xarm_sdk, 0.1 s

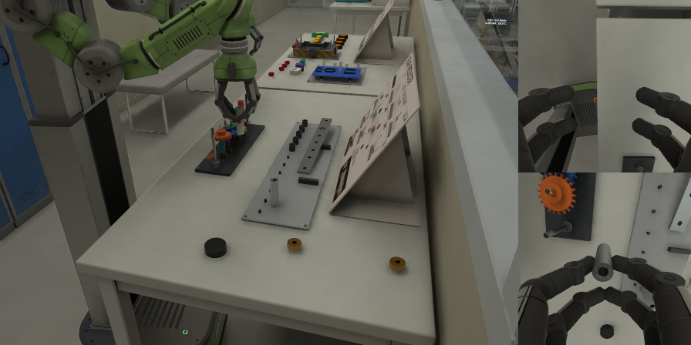R 359 -121 174, 0 0 -100, 100 -3 0, 12, tips 18 -15 146, 18 13 146, -18 6 144, -18 -6 144. L 275 510 170, 0 0 -100, 98 -19 0, 59, tips 18 38 138, 18 -37 138, -18 -38 138, -18 38 138. Base. Camera 528 -1045 544, -12 86 -49, 99 12 -3
right.set_servo_cartesian([359.5, -121.1, 173.6, 179.9, 0.0, 88.4])
right.set_gripper_position(83)
right.move_thumb(18.5, -15.1, 146.0)
right.move_index(18.4, 13.2, 146.3)
right.move_middle(-18.4, 5.8, 143.6)
right.move_ring(-18.4, -5.9, 143.5)
left.set_servo_cartesian([275.5, 510.2, 170.1, -179.9, 0.1, 79.0])
left.set_gripper_position(396)
left.move_thumb(18.3, 37.5, 137.7)
left.move_index(18.4, -37.2, 137.8)
left.move_middle(-18.4, -37.9, 137.9)
left.move_ring(-18.4, 37.9, 138.0)
base.move(0.0, 0.0, 0.0)

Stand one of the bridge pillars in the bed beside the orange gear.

right.set_servo_cartesian([335.7, -114.0, 180.7, 179.9, 0.1, 90.4])
right.set_gripper_position(0)
right.move_thumb(18.5, -3.5, 141.3)
right.move_index(18.4, -3.2, 139.5)
right.move_middle(-18.4, -2.9, 139.5)
right.move_ring(-18.4, 2.7, 139.5)
left.set_servo_cartesian([276.0, 510.1, 170.1, -179.9, 0.0, 79.0])
left.set_gripper_position(397)
left.move_thumb(18.2, 38.5, 137.9)
left.move_index(18.4, -37.6, 138.0)
left.move_middle(-18.4, -37.8, 138.0)
left.move_ring(-18.4, 38.0, 137.9)
base.move(0.0, -0.1, 0.0)
